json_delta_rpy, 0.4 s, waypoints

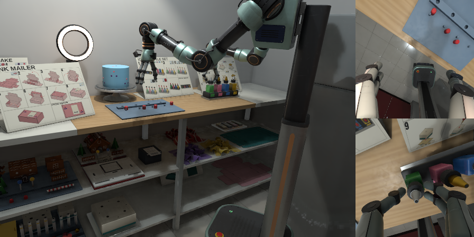R 489 -474 128, -3 -2 -100, -73 -69 4, 36, tips 0 -27 145, 12 26 146, -12 26 146. L 589 196 220, 0 0 -100, 0 -100 0, 126, tips 0 75 145, 12 -74 147, -12 -74 147. Base. Camera -117 1307 466, 41 -86 -32, -89 -45 6

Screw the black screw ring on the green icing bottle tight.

{"right": {"position": {"x": -0.7, "y": 1.9, "z": 0.1}, "rotation": {"roll": 0.1, "pitch": 0.0, "yaw": 51.7}, "grip": 0.31, "thumb": {"thumb_x": 0.0, "thumb_y": -1.7, "thumb_z": 1.0}, "index": {"index_x": 0.0, "index_y": 1.2, "index_z": 0.0}, "middle": {"middle_x": 0.0, "middle_y": 0.3, "middle_z": 0.0}}, "left": {"position": {"x": 0.1, "y": -0.1, "z": -0.1}}}
